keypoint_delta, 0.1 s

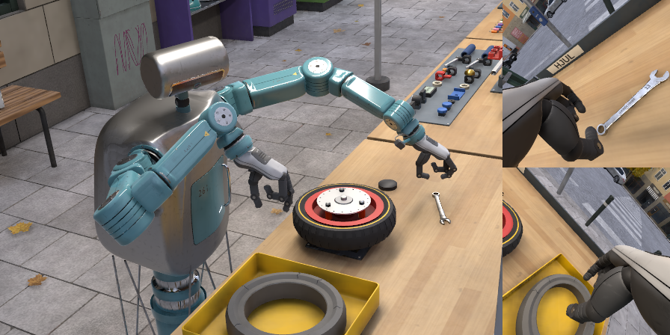R -12 748 1341, 0 100 0, 92 0 -40, 32, tips 16 15 124, 15 79 126, 6 44 74. L 457 962 1803, 0 100 -1, -99 0 14, 17, tips 17 -25 106, 17 -70 107, 6 -43 74. Base. Camera 1020, -3 44 90, 100 8 0

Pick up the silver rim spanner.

R500500500504501498496501502t500500500m500500499 L506520501505500499497499505t499500500i500500500m500500500 B500500500
